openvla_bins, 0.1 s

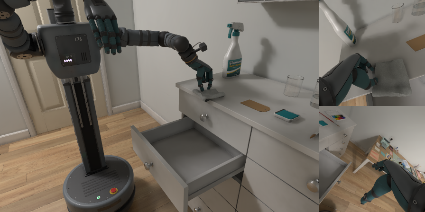R -146 -179 604, 3 90 44, 49 37 -79, 96, tips 15 -12 123, 21 106 124, 4 106 125, -13 107 122, -28 104 102. L 206 -82 901, 12 97 19, -82 20 -54, 14, tips 15 -26 124, 15 -66 125, 6 -44 74, -10 -40 66, -21 -39 59. Camera 1196, -3 -90 -44

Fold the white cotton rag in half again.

128 128 128 128 128 128 255 128 128 128 128 128 128 128 128 128 128 128 128 128 128 128 128 128 128 128 128 128 45 128 130 127 128 126 128 128 128 128 128 128 128 128 128 128
